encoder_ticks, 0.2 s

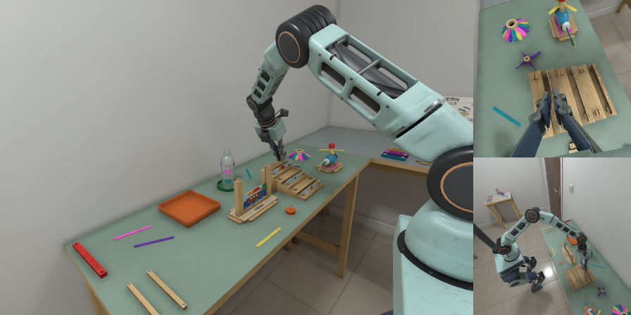R joints 12 50 -33 80 -5 44 -107, 493 -448 121, -11 -48 -87, -98 21 1, 8. Torso joints 338. Base. Camera 161 460 476, 48 -81 -35, -87 -50 -4
2187,2617,1675,2959,1995,2554,829,8,338,0,0,2048

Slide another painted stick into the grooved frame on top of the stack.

2186,2616,1674,2960,1994,2552,830,9,338,0,0,2048
